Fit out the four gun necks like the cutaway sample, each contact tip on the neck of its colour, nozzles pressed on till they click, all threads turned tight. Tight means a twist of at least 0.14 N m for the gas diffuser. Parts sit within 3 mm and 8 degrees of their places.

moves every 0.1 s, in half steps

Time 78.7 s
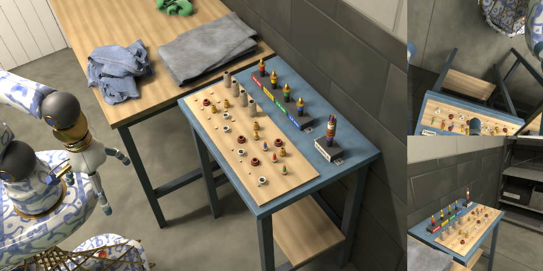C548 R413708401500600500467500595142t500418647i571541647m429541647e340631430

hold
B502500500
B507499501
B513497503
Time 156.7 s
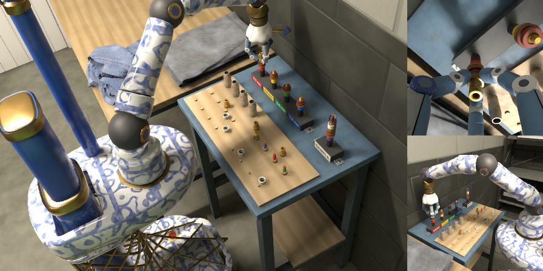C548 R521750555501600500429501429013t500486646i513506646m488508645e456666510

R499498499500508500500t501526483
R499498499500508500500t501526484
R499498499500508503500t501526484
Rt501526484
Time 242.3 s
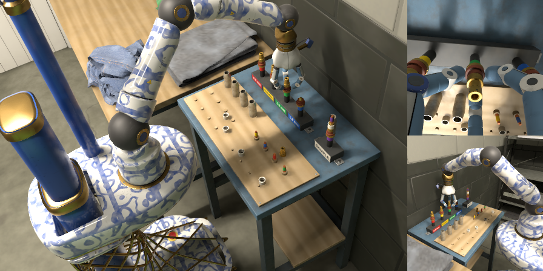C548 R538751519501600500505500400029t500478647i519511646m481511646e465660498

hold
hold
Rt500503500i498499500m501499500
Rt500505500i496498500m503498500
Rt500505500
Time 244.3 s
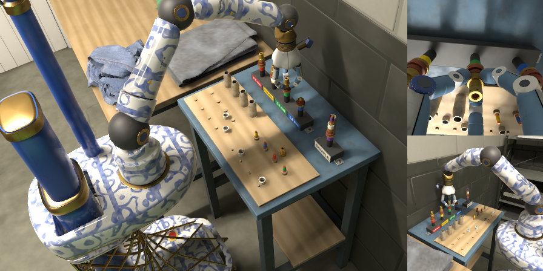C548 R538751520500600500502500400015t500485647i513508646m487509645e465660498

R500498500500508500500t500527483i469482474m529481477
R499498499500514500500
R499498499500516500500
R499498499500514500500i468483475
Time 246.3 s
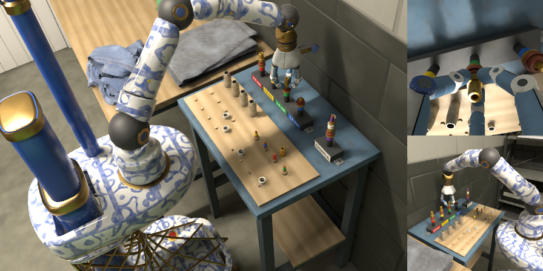C548 R538751519500600500467500406013t500486646i513504645m489511646e464661501

R497498500500506500500
R496498502500506500500t501526484i466492476m524472476
R496498502500506500500
R494498500500508500500t501526484i466493476m523471476
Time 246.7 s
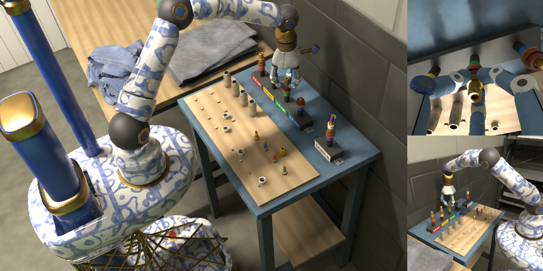C548 R538751519500600500463500407013t500486646i513504645m489511646e464661501

hold
R496498502500506500500t501526483i465494475m522470475
R496498502500508500500t501526483m522469475
R496498502499508501500t501526484i465495475
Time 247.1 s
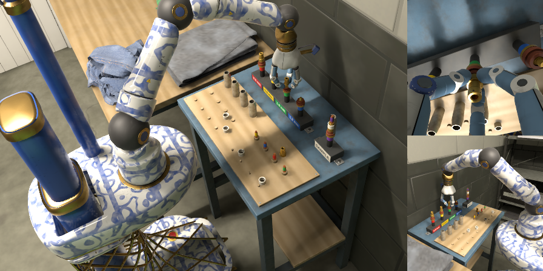C548 R538751519501600500459500409013t500486646i512504645m488511646e464661501

R496498502499506501500t501526484
R494498500500506500500t501526484i465496476m522468475
R494498500500508500500t501526484
R496498502501508501500t502526484i465497476m522467474
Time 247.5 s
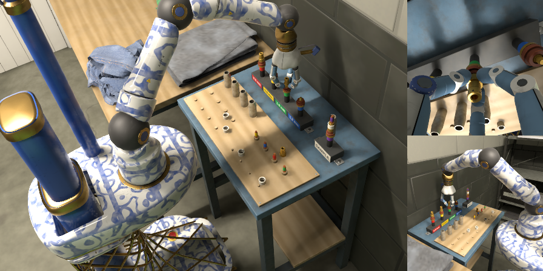C548 R538751519501600500455500411013t500486646i512504645m488511646e464661501

Rt502526484m521467474
Rt502526484i465498476
Rt502526484m521466474
Rt502526484
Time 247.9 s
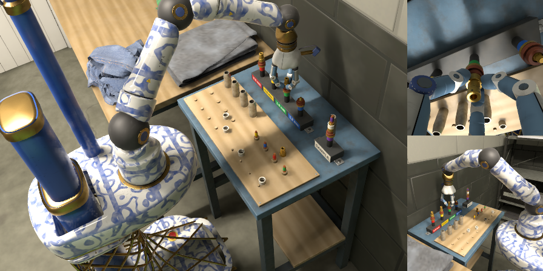C548 R538751520500600501454500411013t500486646i495515639m487505645e464661501

Rt501520488i489489490m520479481
Rt500503499i514499511m503505502
Rt500494502i524505516m495516507
Rt500489501i531504515m489518507
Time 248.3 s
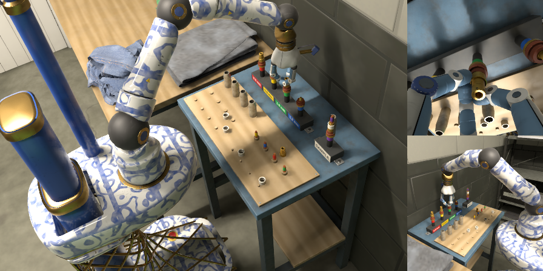C548 R538750520500600501453501412012t500486647i491511636m489494641e463661501

Rt500490499i533504511m489517505
R503504497i535503510m491513503
Rt500498499i526499504m497506501
Ri505498500m500502500
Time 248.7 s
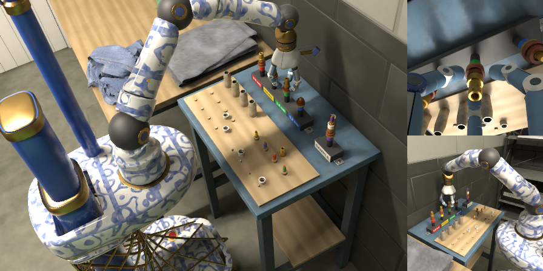C548 R538751519500600500453500412036t500477646i526515648m479512647e464661501

Rt500501500i495497499
Rt500500501i491498499
hold
hold
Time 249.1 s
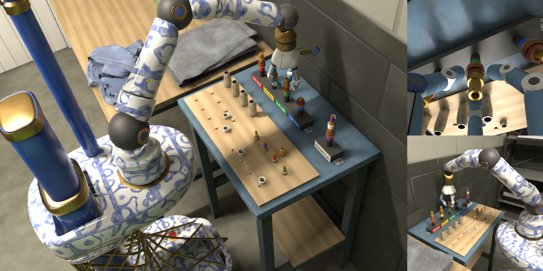C548 R538751519500600500453500412032t500477646i521512647m479512646e464661501

hold
hold
R500498500t500504498i495497498m504497498
Rt500501500i499499500m501499500
R500492500
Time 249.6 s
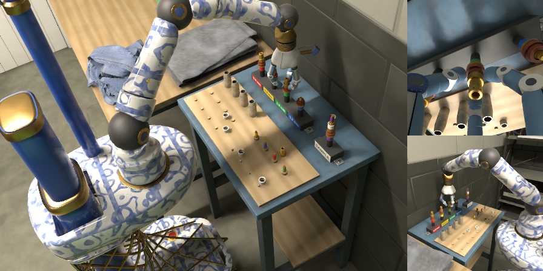C548 R538750520500600500453500412027t500479646i518510646m481511646e464661501

R500476500t500498501
R500456497499498499500
R497440483499486499500
R493438463500468500500
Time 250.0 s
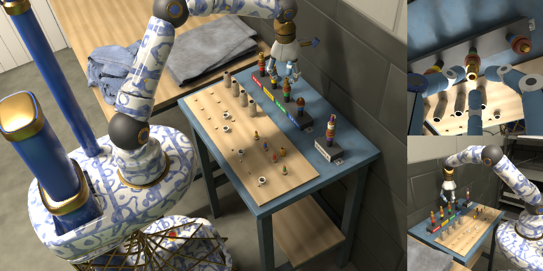C548 R537741517501600500459500409029t500477647i519511646m480511646e462658499

R490462432499444501500e486460459
R486492407499424501500e490458449
R482514394499406501500e496460441
R480526393499398501500
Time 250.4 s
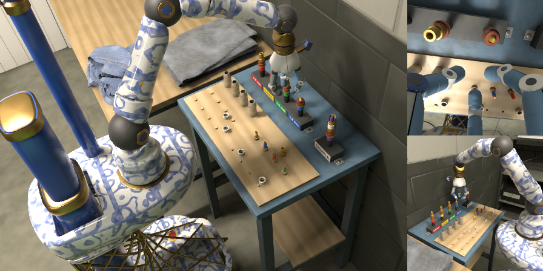C548 R534740498500600500516500401029t500477647i519511646m480511646e459649489

R482534397499392501500
R485540400499392501500
R483546401499394501500
R483552404499398501500
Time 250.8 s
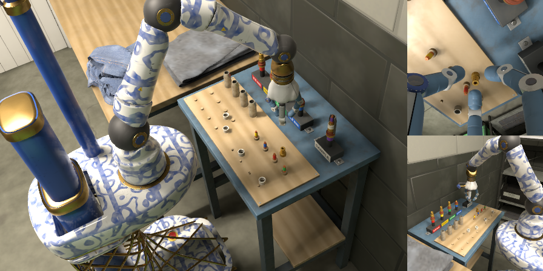C548 R530749478500600500579500439029t500477647i519511646m480511646e461644476

R485556417499412501500
R488560431500426500500
R490556455500450500500
R495548476500472500500
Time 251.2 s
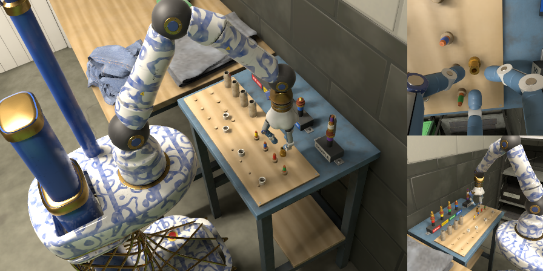C548 R528761466500600500598500481029t500477647i519511646m480511646e467645469

R498530493500488500500
hold
hold
hold
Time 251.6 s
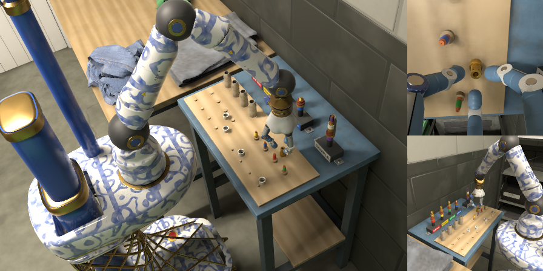C548 R528763465500600500599500485029t500477647i519511646m480511646e469646468

R501508501
R501516501
R501526501
R500532500
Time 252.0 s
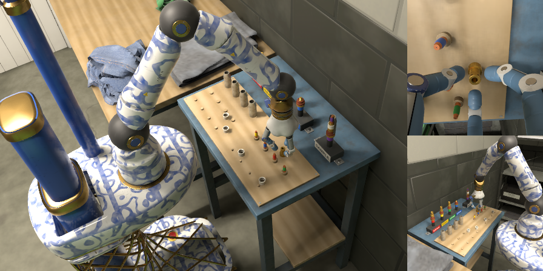C548 R528767466500600500599500484029t500477647i519511646m480511646e471648469

R499534499
R500532500
R500520500
R500508500
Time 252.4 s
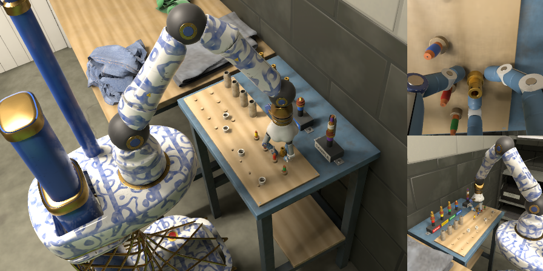C548 R528773466500600500599500484029t500477646i519511646m480511646e474650470

hold
Ri501501500
Rt500502500i498499500m502499500
Rt500504500i496498500m504498500
hold
Rt500505500i496498500m504498500
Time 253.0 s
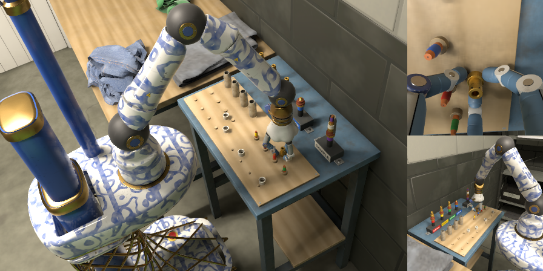C548 R528773466500600500599500484022t500481646i516509646m483509646e474650470

Rt500505500i496498500m504498500
Ri496498500m504498500
Rt500500501i501500500m502499500
Rt500503498i496498498m504498498
R500502500t500505497i493496496m507496496
R500492500
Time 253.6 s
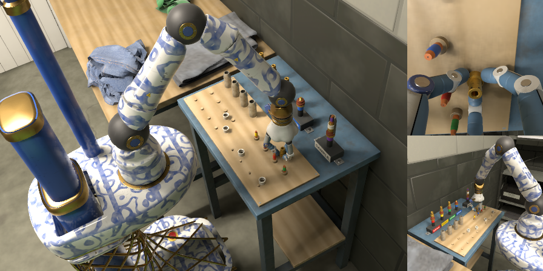C548 R528773466500600500599500484017t500483646i514508646m486508646e474650470

R500478500t500506498i493496497
R500462500t500505498
R501452501500492500500
R504440507500458500500
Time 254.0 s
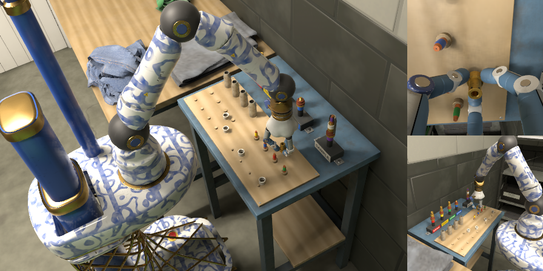C548 R528766466500600500599500486016t500484646i514508646m486508646e470647469

R507432515499420501500
R512434522499398501500
R515444528500390500500e486488486
R516452532501388501500
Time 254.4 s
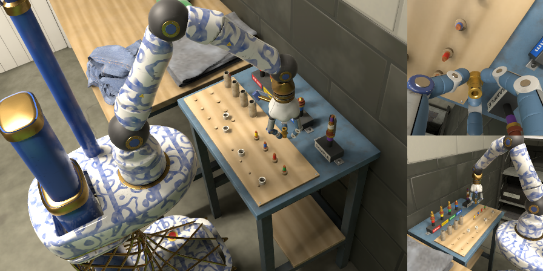C548 R531753470501600500587500550016t500484646i514508646m486508646e465643465

R516458535500388503500
R519462535500388500500
R519466535500388500500
R518468536500388500500
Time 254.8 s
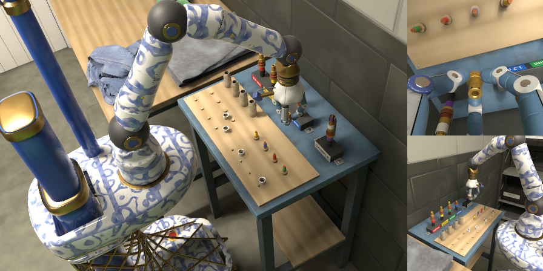C548 R534745477500600500523500597016t500484646i514508646m486508646e466643462

R519472538501388501500
R519474541501388501500
R519476541501388499500
R521478542501388499500
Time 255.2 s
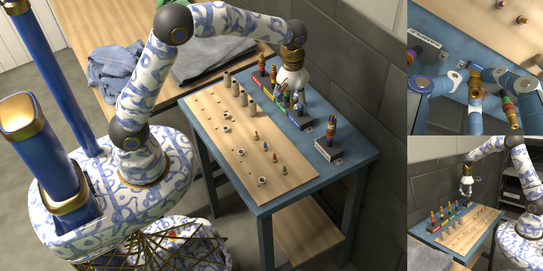C548 R538739485500600500446500584016t500484646i514508646m486508646e469644461

R524482545501386499500
R525488549500388500500
R525496552500388500500
R524514550503388500500
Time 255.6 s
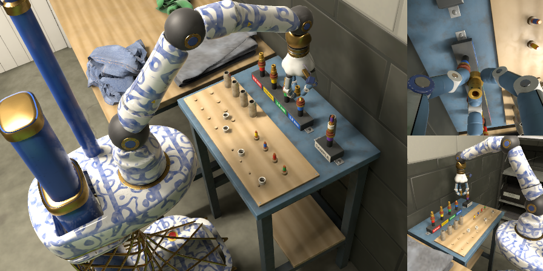C548 R544736495500600499402500519016t500484646i514508646m486508646e475649461

R524534545503394500500e540534510
R515544528501422499500e530528509
R505544513501454499500e521520498
R500528503501480499500e511510491
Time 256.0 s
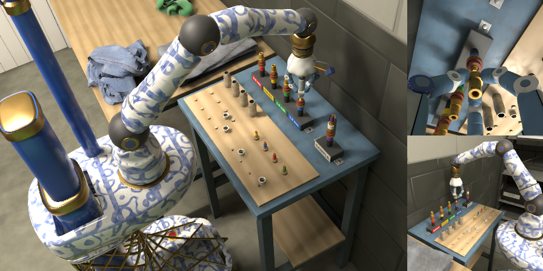C548 R547743501500600499406499465016t500484646i514508646m486508646e482655462

hold
hold
hold
R500502497
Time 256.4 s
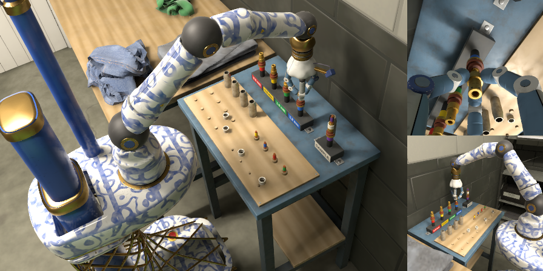C548 R547746501500600500409500460016t500484646i514508646m486508646e483656462

R499504499e505502491
R499508499e508506488
R500510500i494495497m506497497e508506491
R500512500
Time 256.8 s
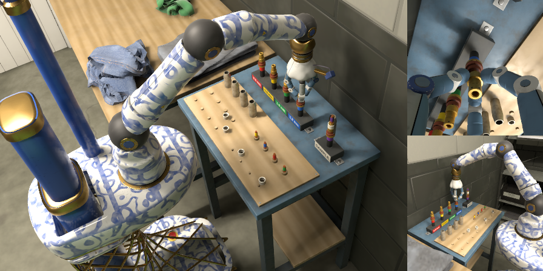C548 R547747501500600500408500460016t500484646i514508646m486508646e484656460

R500510500
hold
hold
hold
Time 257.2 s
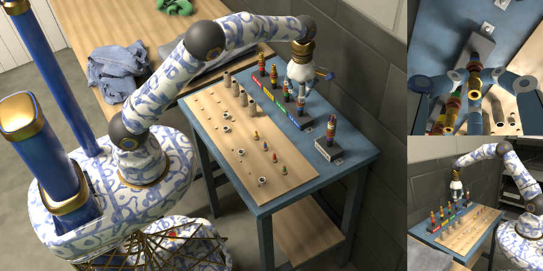C548 R547748501500600500408500460016t500484646i513507646m486508646e484657460

R500500500500536500500t500507497i493496496m509496496
R499500499500574500500t500510496i489493494m513494494
R500502500500602500500t500511495i488493493m514493493
R500502500499616501500m513492493
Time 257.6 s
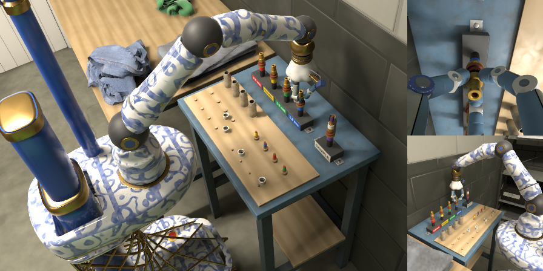C548 R547749501500600500401500513015t500485646i513506646m487509646e483656462

R500500500499624501500i487495494
R500500500499624501500
R499500499500624500500
R500500500500626500500m512490493
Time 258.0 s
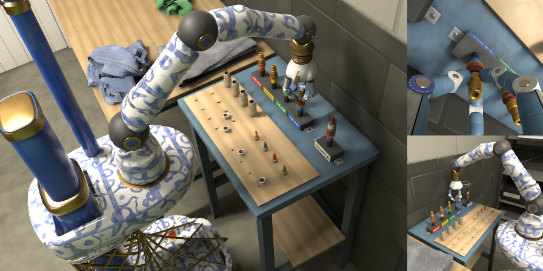C548 R547749501500600500439500579015t500485646i513506646m487509646e480655468

R501500499499626501500
R501500499499624501500
R501502499497624500500
R500502497499624499500t500509496i486495493m512490493
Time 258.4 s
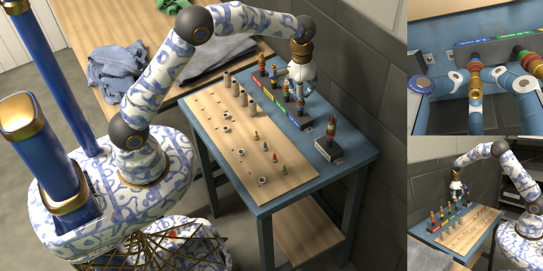C548 R547749501500600500535500594015t500485646i514507646m486509646e478655473

R501500499500626500500
R501500499500626500500
R501502499500624500500
R500502497500624500500
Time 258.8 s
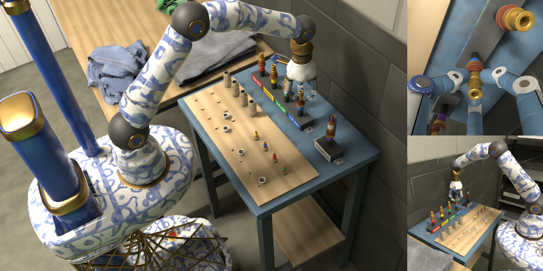C548 R547749502500600500595500531015t500485646i513508646m486507646e476655478

R500500497500626500500
R500500497499626501500
R500500497499626501500
R500500497499624499500e487510534
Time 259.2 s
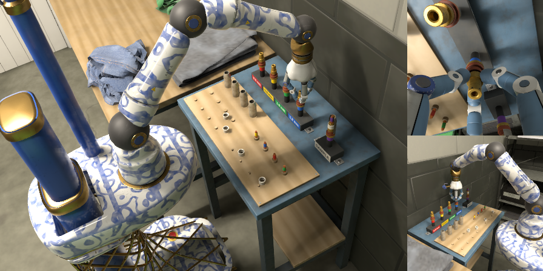C548 R547749501500600500583500445015t500484646i513508646m486507646e474656484

R500500497499624499500
R499500499500624500500
R499500499500624500500
R499500499499626499500t500510495m513494493
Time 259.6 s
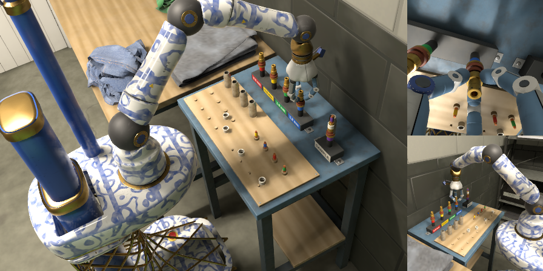C548 R547749501500600500509500400015t500484646i513508646m486506646e472659490

R499500499499626499500
R499500499500626500500
R499500499500624500500
R499500499500624500500
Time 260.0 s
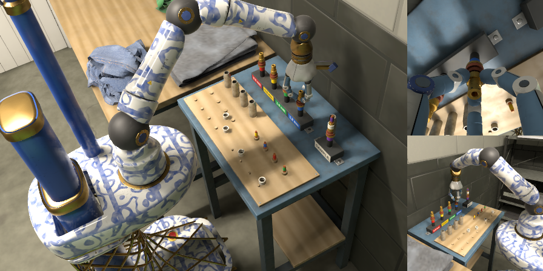C548 R547749501500600500436500423015t500484646i513508646m486507646e470662496

R499500499500624500500e490524534
R499500499499616499500
R499500499499576499500i488493493
R500500500500530500500
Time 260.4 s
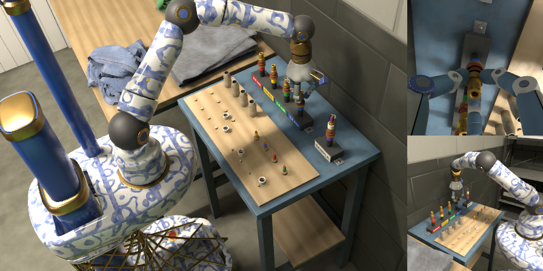C548 R547749501500600500400500491015t500484646i512508646m486507646e468666502

hold
hold
Rt500508496i491495495m510495495
R499500499500492500500t500503499i497498499m504498499
R499500499500458500500t500499500i501500500m499500500
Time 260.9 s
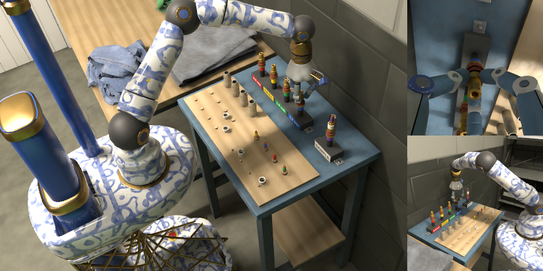C548 R547749501500600500401500489015t500484646i513508646m486507646e468666502

R499500499500420500500t500499500i501501500m499501500
R501500499500392500500t500498500i502501500m499502500
R500500500499380501500i502501500m499502500
R500500500500376500500
